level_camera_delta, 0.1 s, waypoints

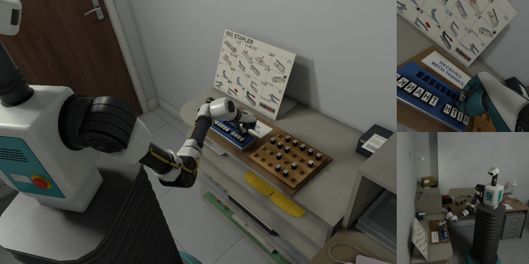R 52 905 967, 0 100 0, 78 0 63, 4, tips 15 34 124, 15 61 125, 7 45 64, -10 42 57, -22 41 52. Base. Camera 965, -10 67 74, 99 15 0

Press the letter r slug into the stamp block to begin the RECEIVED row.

R501488500500500501502t500497500i500502500m500499501r500500501l501500500 B500500500
